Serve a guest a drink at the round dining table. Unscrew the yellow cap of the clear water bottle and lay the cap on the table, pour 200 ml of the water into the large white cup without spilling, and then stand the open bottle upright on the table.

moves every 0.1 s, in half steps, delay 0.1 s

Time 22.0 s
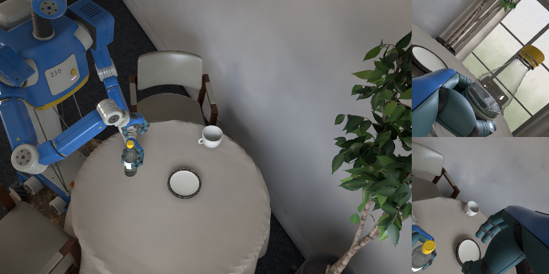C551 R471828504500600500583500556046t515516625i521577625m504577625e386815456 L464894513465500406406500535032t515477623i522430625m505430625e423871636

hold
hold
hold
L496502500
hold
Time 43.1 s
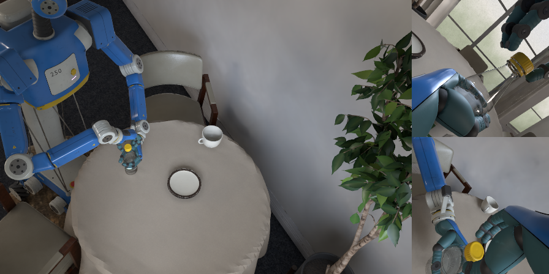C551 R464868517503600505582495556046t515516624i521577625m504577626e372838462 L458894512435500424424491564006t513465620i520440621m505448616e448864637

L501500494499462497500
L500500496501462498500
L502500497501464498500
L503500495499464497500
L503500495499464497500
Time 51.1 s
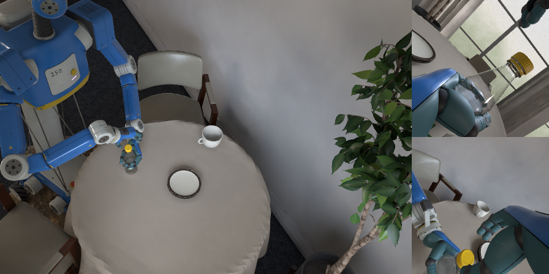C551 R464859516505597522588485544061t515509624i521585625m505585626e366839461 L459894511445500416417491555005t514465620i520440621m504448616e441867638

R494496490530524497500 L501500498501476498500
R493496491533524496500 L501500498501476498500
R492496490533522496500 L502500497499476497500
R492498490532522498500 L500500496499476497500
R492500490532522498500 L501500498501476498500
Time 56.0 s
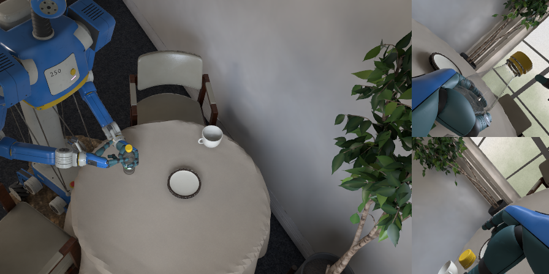C551 R454866508574509567567500426072t515488623i515604624m506544574e322868510 L463894509495500400400494505005t515465620i520440621m504448616e395871621

Rt500508501i500495501
R502504504503500499500t500517501i500487501
R507508509505500499500t500516501i500488501
R510510511505500499500t500513500i500492499
R513512513505500499500i500493499e514506511
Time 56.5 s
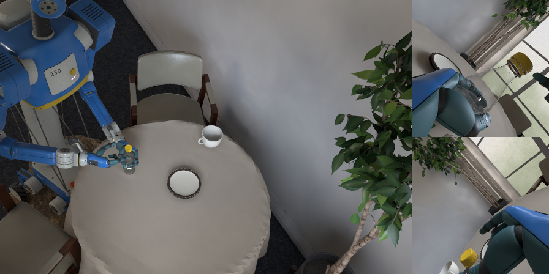C551 R456867509574507567567501426048t515504624i515590626m506544574e323868511 L463894509495500400400494505005t514465620i520440621m504449615e395871621

R515514514507500497500t500515500i500490500m500500499e517508510
R517514515509500496500t500502500i500497500m500499500e518508506
R517514515508500498500e517506503
R514510515505500499500i500502500m500500501
R512508514
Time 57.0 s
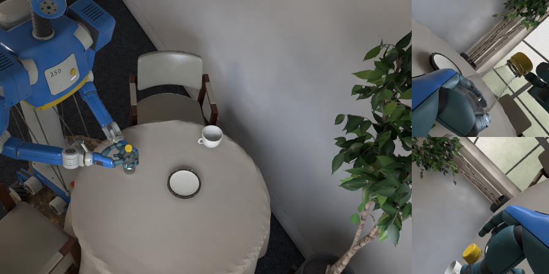C551 R461870513574501568568505426040t515509624i515585625m506543574e328870512 L463894509495500400400494505005t514465620i520440621m504449615e395871621

R511504513
R510504511
R507502509
R504502505
hold
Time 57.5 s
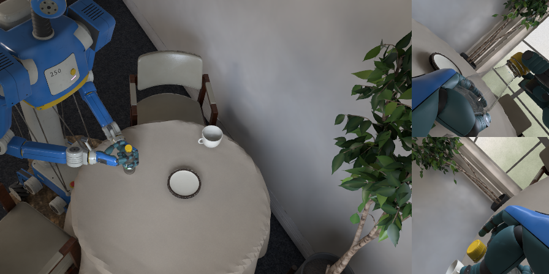C551 R463870515574501568567505426041t515509624i515585626m506544575e330871514 L463894509495500400400494505005t514465620i520440621m504449615e395871621

R497502501
Rt500506500i500496500
Ri500490500
hold
Rt500504500i500495500
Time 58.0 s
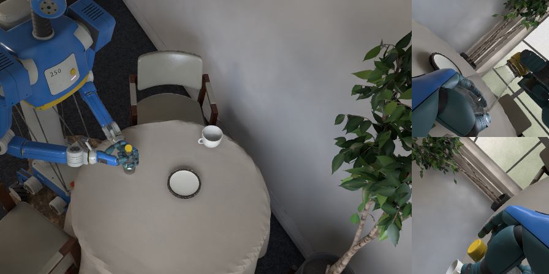C551 R463870515574501568567505426032t515514624i515577626m506544575e330871514 L463894509495500400400494505005t514465620i520440621m504449615e395871621

Rt500503500i500498500
Rt500503500
Ri500495499m500500499
Rt501514498i501485497m500500497
Rt500504500i500496500m500500499
Rt500499501i500504501m500500501
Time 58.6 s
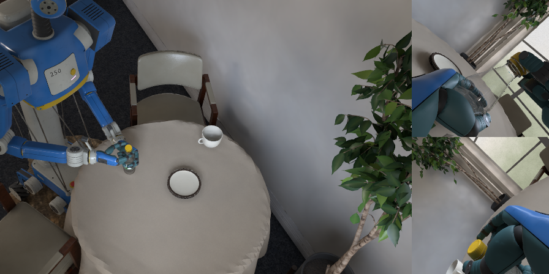C551 R463870515574501568567505426019t515522624i516568624m506544573e330871514 L463894509495500400400494505005t514465620i520440621m504448615e395871621

Ri499509501
hold
Rt500499500i500502500
hold
Rt500508500i500495500
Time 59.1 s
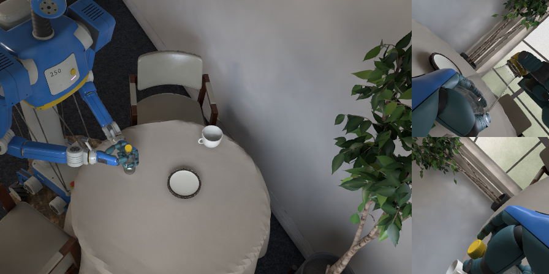C551 R463870515574501568567505426026t515519625i515576625m506544574e330871514 L463894509495500400400494505005t514465620i520440621m504448615e395871621

Rt500507500i500495500
Ri500495500 Lt509465482i500521493m500502500
Rt500506500i500495500
Rt500501500i500495500 Li497519494
Ri500495500 Li492513496m501503498
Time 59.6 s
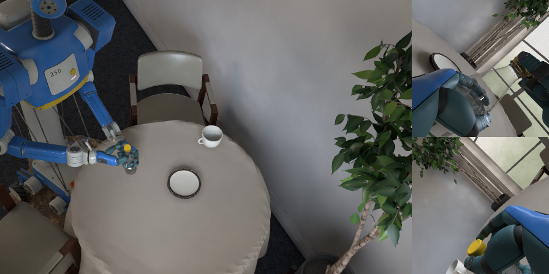C551 R463870515574501568568505426019t515522625i515570626m506544574e330871514 L463894509495500400400494505005t516465620i530441621m504448616e395872621

Rt500502499i500495500 Li493515495
Rt501510498i501492498 Li498521492
Rt503533488i504472489m500500497
Rt506551474i508457475 Li496519493m500503498
Rt508556466i511453468m500500497 Li495517495
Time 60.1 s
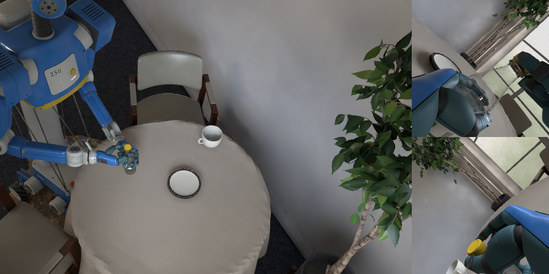C551 R463870515574501568567505426014t515526625i515564625m506544574e330871514 L463894509495500400400494505005t516465620i526440621m505449615e395871621

Ri511452467m500500497
Ri511451466m500500497 Li497520493
Rt507549469i512448465m500500497
Rt506547470i512446464m500500497
Rt505545471i512445463m500500497 L498500503500500500500i498522492
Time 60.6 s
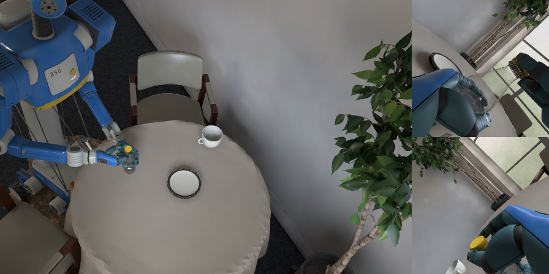C551 R464870515574501567567505426008t517534623i514570625m506544569e330871514 L463894508495500400400494505005t515465620i521439622m505449615e394871621

Rt505543472i513444463m500500497
hold
Rt505542473m500500497 Lt510464482i503524491
hold
L498502503499510502500
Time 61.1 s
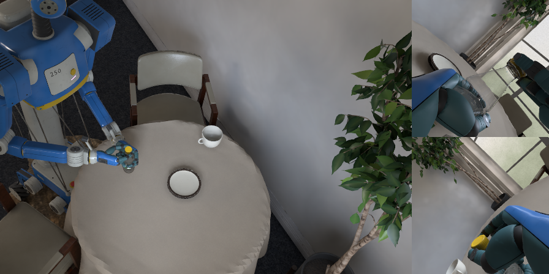C551 R464870516573501568568505427003t517539621i515568624m506544564e331871514 L463894508495501400400495505005t513465620i519440621m505450615e394871621

Rt504538476i512448466m500501499 L499500506498522503500i500521492
L498500508499528506500
L498500508499528506500
L498502508498520503500
hold
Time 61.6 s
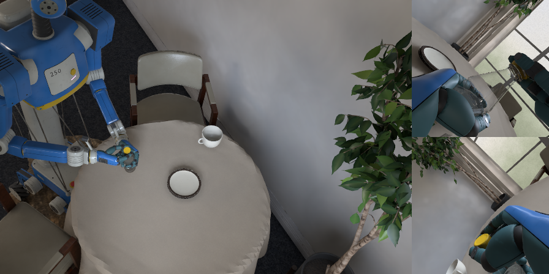C551 R464870516574501567567505426001t517540621i515566623m507545561e331871515 L461894509477501403403493523005t513465620i519440621m505450615e412873631

hold
L500500504
Lt511464481m500501500
L501500505498506503500
L499500506500518504500
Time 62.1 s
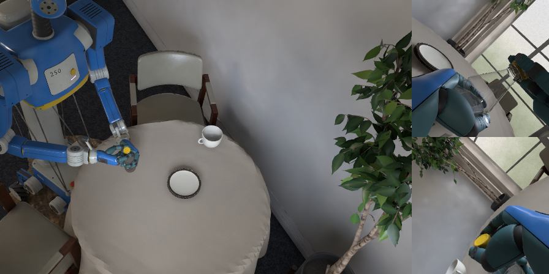C551 R464870516574501567567505426001t518539621i515566623m507545561e330871515 L461894509475501403403494525005t513465620i519440621m505450615e414873632

Rt502538476i511449466 L498500508500526504500
L498500508499530506500
L500502507499526506500
L500500507498516503500
L501500505
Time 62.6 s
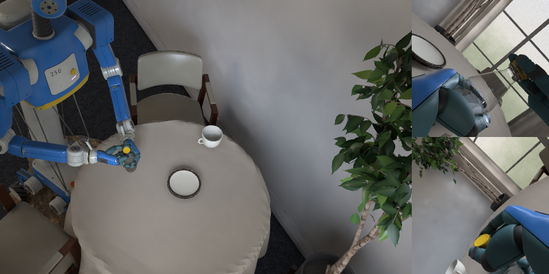C551 R464870516574501567567505426000t518539622i516563623m507545559e330871515 L459894510457501410410492543005t513465620i519440621m505450615e433869637

hold
hold
L500500504500514504500
L499500506500526504500
L499500509500532504500
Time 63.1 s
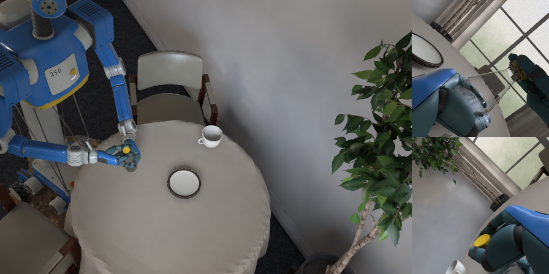C551 R464870515574501567567505426000t518539622i516562623m507545559e330871516 L459894510452501412413491548005t513465620i519440621m505450615e440867638

L499502509499530506500
L500500507500522504500i501522491
Rt501540474i509454468
hold
hold
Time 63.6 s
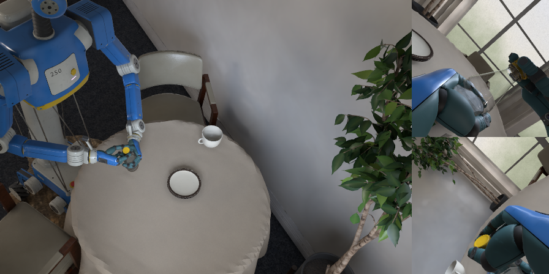C551 R464870515575501566566505425000t518538622i517561622m507545559e330871516 L458894511439501421421490561004t514465620i519441621m505450615e450863637

L500500504498514503500
L499500506499526506500
L500500507499532506500e567466482
L500500507500532504500
L500500507501522503500
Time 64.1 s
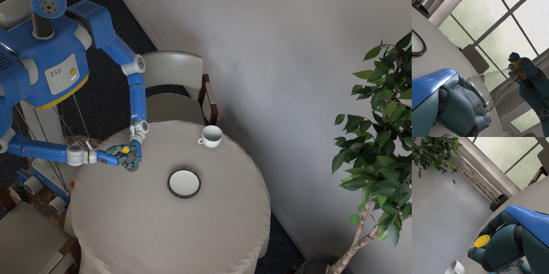C551 R464870515575501566566505425000t518537622i517560622m507545557e330871516 L457894512428500431431489572004t515465620i519441621m505450615e460858634

L500498507499512502500t510463481m500500501
hold
Rt501541473i508457470
L501500503
L501500503498510503500
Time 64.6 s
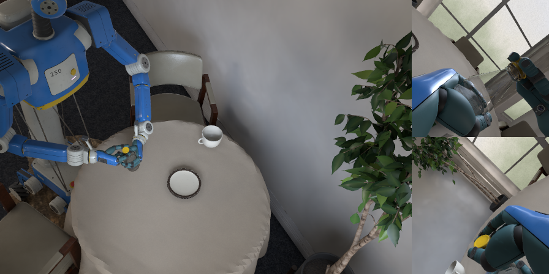C551 R464870515575501566566505425000t518537622i517559622m507545557e330871517 L457894513424500435436488576005t516465620i519441621m505450616e462857633

L500500504500520504500
L500500507500530504500
L500500507500534504500
L500500507500528504500
hold
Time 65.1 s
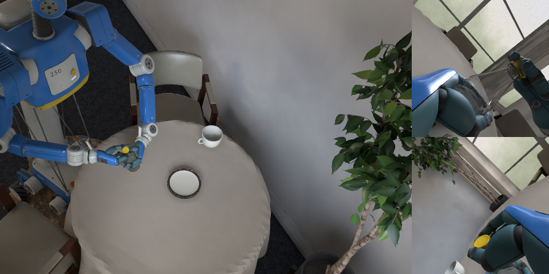C551 R464870515575501566566505425000t518537622i517559622m507545557e330871516 L456894514414499450450487586005t517465620i519441621m505450616e470852627

hold
L501498503497504501500t506463481m500501499
hold
hold
L500500504499508502500
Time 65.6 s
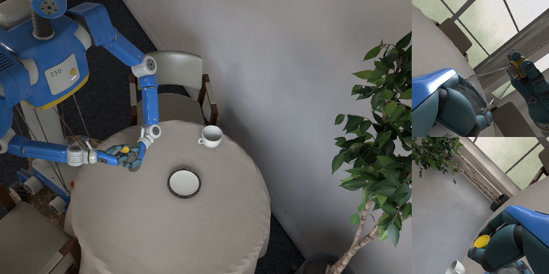C551 R464870515574501567567505426000t518537622i517559622m507545558e330871516 L456893514412498453454486588005t516465620i519441621m505450615e471851626

L501500505499514502500
hold
Lt503463480i501523490m500495505
hold
hold
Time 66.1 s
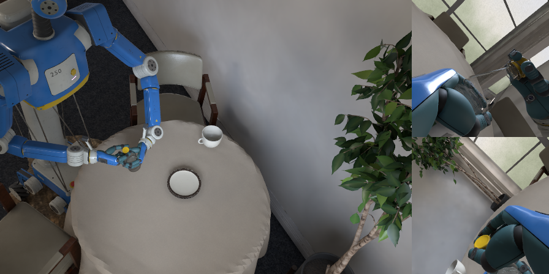C551 R464870516574501567567505426000t516537622i517559623m507546560e330871515 L456893515409498459460486590004t515464620i519441620m505448618e472850623

Li501523490m500499500
L498500503497504501500
L500500504497510501500
L500500504497512501500
Rt504542472
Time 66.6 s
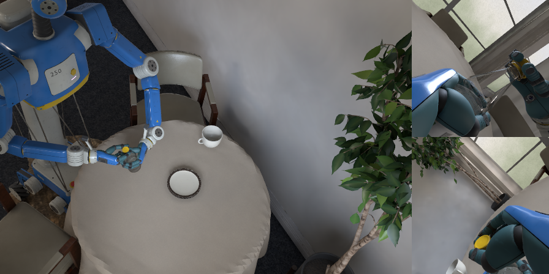C551 R464870516574501568568505426000t515537622i518558623m507546560e330871515 L456893515407497463464485592005t514463620i520442620m505446619e474849620

hold
Li499522491
hold
Rt502534482i505466480
Rt500513495i501487495m500500501
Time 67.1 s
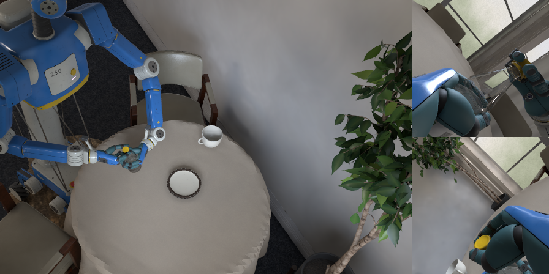C551 R464870516574501568568505426000t515537622i518558623m507546560e330871515 L456893515406497465466484593005t514463620i522441620m505446619e474849620

Rt500499500i500501500
Rt500498500i500504500
Rt500497500i500505500
Rt500484500i499518501m500499505 Lt507465482i497519493m500504496
Rt500483500i498520502m500498507
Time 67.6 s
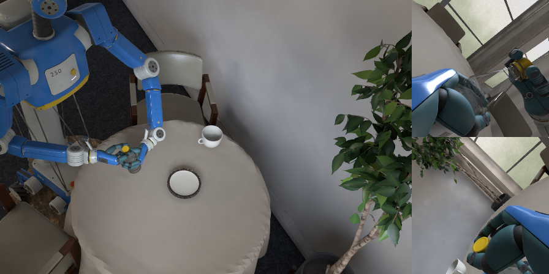C551 R464870516574501568567505426011t515528624i517562623m507546561e330871515 L456893515406497465466485593005t514463620i523442620m505446619e474849620

Rt501483500i499513502m500499506 Li499520493m500504497
Rt500494501i499503501m500498508 Lt506464480i503524489m500497503
Rt500501501m500500506
R496500500t500498501i500505500m500500506
R490484494t500491500i500512500 Lt508466482i499518493m500505496
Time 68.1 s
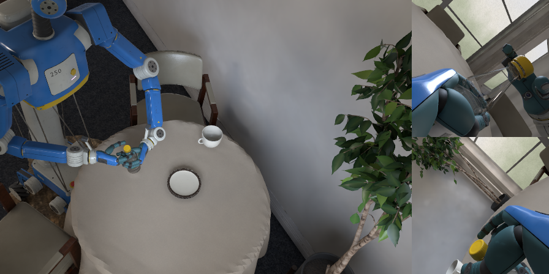C551 R464870515574501568567505426032t515514624i515577625m507543572e330871514 L456893516406496465466486593003t513463619i522443620m505446619e473849620

R484468488 Li498516495
R486466489490496506500
R491474495478494513500t500495500i500504500 Li498518493
R498482499473492519500t500485499i500514499 L498500499499490497500i499520492m500501499
R500486500469492521500t500484499i500516498 L499500497499480497500
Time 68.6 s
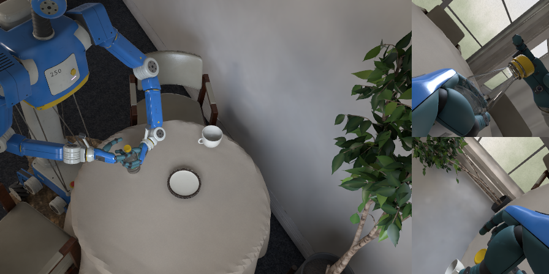C551 R461863514571511569569502428049t515503624i515591626m506544574e331872519 L456893516407496464465486593002t514463619i521441621m505450615e473850621

R502486501469492521500 L499500495499470497500
R501488503469492521500 L497500493499466497500t507466482i497518493
R501488503469492521500 L499500495500462496500
R502488504469490521500 L500500493500462496500
R501488505470490519500 L500500493500462496500
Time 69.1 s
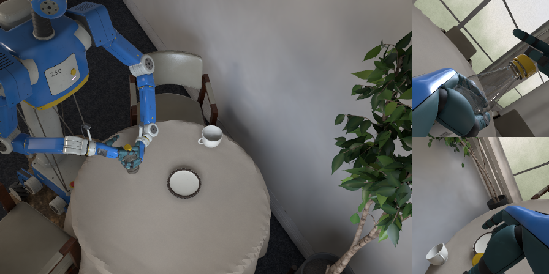C551 R462861514561543566574497433072t515488623i515605624m506544574e339873514 L457893513420498440440488579003t514463620i521442621m505449615e464856632

R501492505470490519500 L500500493500462496500
R501492505467492520500 L501500494500462496500i499519493m500502499
R503492507467492520500 L500500496500462496500
R503492507469492521500 L500498496499462497500
R503496507469490521500 L501500494499462497500t506464480i502523490m500494505
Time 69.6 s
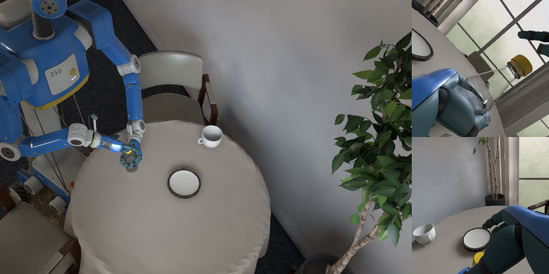C551 R463860515546570555580494441072t515488623i515605624m506544574e350871505 L459893511444500417417490556002t514463620i517441621m505450615e443866638

R502496504470490519500 L501500494500462496500t507465482i503522491m500500501
R502498504469490521500 L501500494500460496500
R501498505469492521500 L502500497500460496500i499519493m500504496
R500500507469492521500 L502500497500462496500
R502500508469492521500 L502500497499462497500
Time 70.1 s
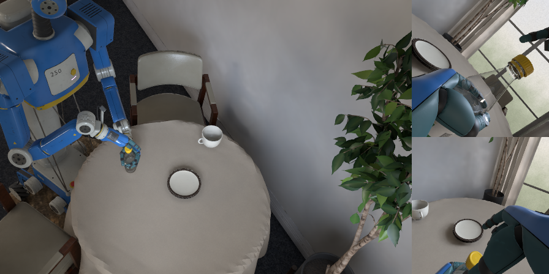C551 R464860516528589536586494449072t515488623i515605624m506544574e363867496 L461893509475500403403493525003t514463620i517441620m505450615e411873631

R503502507469490521500 L502500497499464497500i503522491m500499501
R503502507470490519500 L502500497501476498500
R503502507470490519500 L499500497
R504502509469492521500 Li498518494m500502499
R504502509472492520500 Li497516495
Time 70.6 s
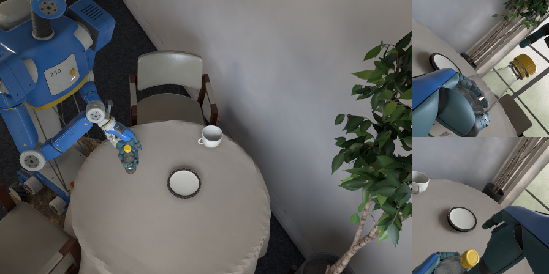C551 R464860516510599514590497456072t515488623i515605624m506544574e375862491 L463894509496500400400494504003t514463620i523443620m504449616e395872621

R500502507481494512500
Lt508466482i498519493
L496500500503500499500
hold
Li494516494m500503498
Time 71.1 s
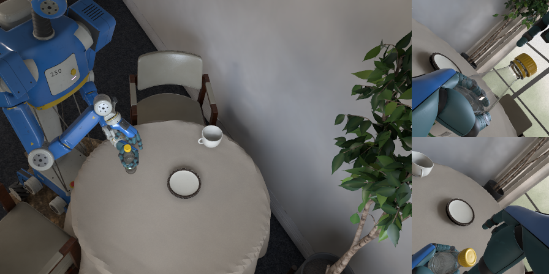C551 R464860517500600500592500460072t515488623i515605624m506544574e382858489 L463894509496501400400494504003t515464620i527442621m504449615e395872622

hold
Ri501500500m499500505
Ri503500500m499503523 Li498520492
Ri505500501m498525544
Rm498557545
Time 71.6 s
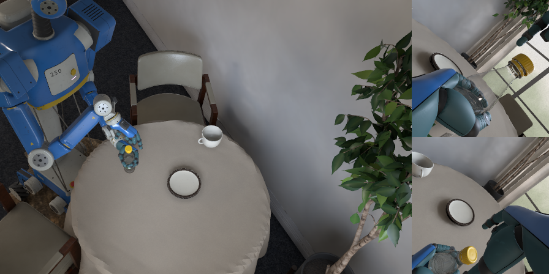C551 R464861517500600500592500460071t515488623i516605624m506543581e381858489 L463894509496501400400494504002t515463620i523441621m504451614e395872622

Rm499559528 Li492514496m501503498
Ri501500500m500535508
Ri501500500m500517499 Li493515495m501504497
Rm500506499 Li497521491
Rt500506501i500490501m500494499 L498498499
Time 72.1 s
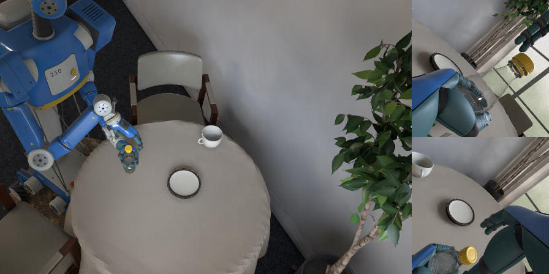C551 R464861517500600500592500460096t515488623i521606624m504603626e381858489 L463894509496501400400494504002t515463620i522440622m505451614e395872622

R498504499t500511501i500484501m500488500 L498496496496500500500
R498506499t500515501m500488500 L497494493491500499500i498517494m499503498
R496510500t500513500i500489500m500488500 L495492492488500500500
R496512500t500512500i500495500m500488500 L495492492487500502500
R496512500t500505500i500495500m500494500 L498492492487500502500e511502493
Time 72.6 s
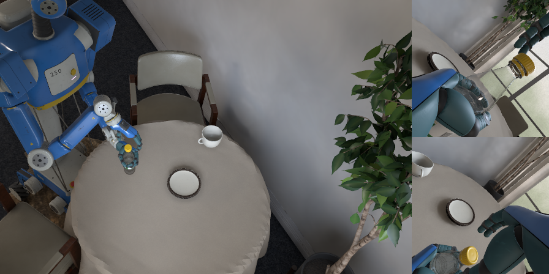C551 R464862517500600500592500460069t515504624i521588625m504589625e380858489 L463892508496494400400494505002t515463620i522442621m504451613e395872619

R498514499t500505500i500495500m500495500 L498494492490500501500
R498514499t500507500i500495500m500498500
R498514499t501527496i500483498m500491498 L498500499498500499500
R496512500t500510499i500493499m500496499 L497500501
R496510500t500495500i500503500m500501500
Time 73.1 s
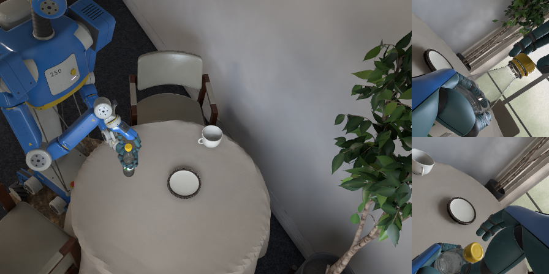C551 R464865516500600500592500460049t515516624i521579625m504581625e379859489 L463891506496487401400493505002t515463620i522441621m504451613e397872618

R497508501t499485501i500509501m500504501
hold
Rt500496500
Rt500503500i500499500m500499500
Rt500507500i500495500m500495500
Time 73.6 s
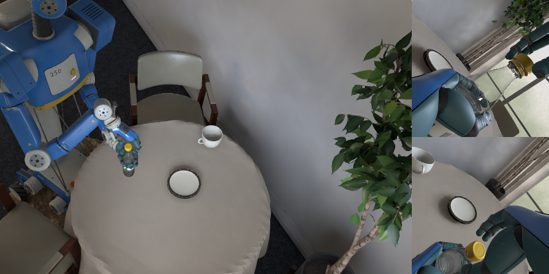C551 R464866516500600500592500460056t515511624i521582625m504582625e378860490 L463891506496487401400494505002t515463620i522441621m504451613e397872618

hold
Ri500495500m500495500
Rt501506500i500496500m500498500
Rt502523495i500485497m500493498
Rt501510499i500493499m500496500
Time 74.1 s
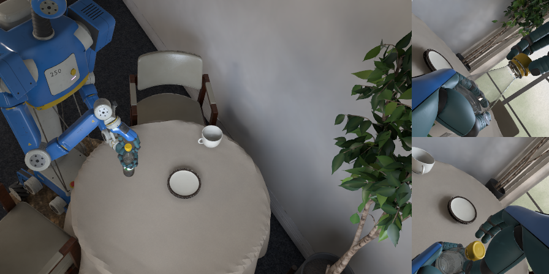C551 R464866516500600500592500460041t515520624i521575625m504576625e378860490 L463891506496487401400494505002t515463620i522441621m504451613e397872618

Rt499495501i500503501m500500501
Rt499488502i500508502
Rt499488501i500507501
Rt500495500i500502500m500501500
Rt500499500
